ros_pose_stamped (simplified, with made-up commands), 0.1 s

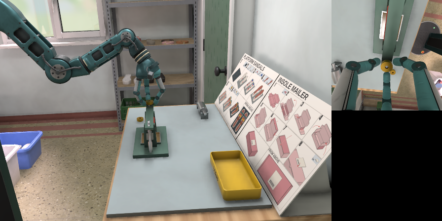R 579 57 1045, 0 0 -100, -94 33 0, 35, tips 0 -26 152, 22 13 152, -23 13 151. Base. Camera 650 -986 1413, -1 93 -37, 100 -1 -4
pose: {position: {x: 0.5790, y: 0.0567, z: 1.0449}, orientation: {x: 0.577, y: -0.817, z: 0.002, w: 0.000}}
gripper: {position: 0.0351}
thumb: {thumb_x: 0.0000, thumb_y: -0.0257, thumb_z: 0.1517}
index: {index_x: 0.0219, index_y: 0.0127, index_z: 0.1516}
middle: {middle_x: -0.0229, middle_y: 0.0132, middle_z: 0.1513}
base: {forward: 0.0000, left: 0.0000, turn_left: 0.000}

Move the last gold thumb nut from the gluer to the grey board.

pose: {position: {x: 0.5785, y: 0.0570, z: 1.0445}, orientation: {x: 0.577, y: -0.817, z: 0.002, w: 0.001}}
gripper: {position: 0.0331}
thumb: {thumb_x: 0.0000, thumb_y: -0.0274, thumb_z: 0.1529}
index: {index_x: 0.0234, index_y: 0.0139, index_z: 0.1526}
middle: {middle_x: -0.0234, middle_y: 0.0135, middle_z: 0.1524}
base: {forward: -0.0001, left: 0.0000, turn_left: 0.000}
